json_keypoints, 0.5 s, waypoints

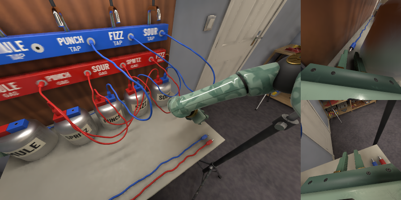R 495 -276 88, 25 -78 -58, -95 -31 0, 20. L 440 588 14, 68 -64 -36, -69 -73 0, 20. Base. Camera 184 -1 492, 72 -1 -69, -2 -100 0
{"right": {"points": [465.2, -182.7, 156.9, 514.2, -269.9, 87.6, 475.9, -282.2, 87.7]}, "left": {"points": [358.3, 664.6, 58.2, 425.8, 573.3, 14.4, 453.5, 602.7, 14.4]}, "base": [0.0, 0.0, 0.000]}

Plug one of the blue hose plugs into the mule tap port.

{"right": {"points": [465.2, -182.8, 156.8, 514.2, -270.0, 87.5, 476.0, -282.3, 87.6]}, "left": {"points": [371.6, 652.7, 60.0, 439.2, 561.6, 16.2, 466.9, 591.0, 16.3]}}
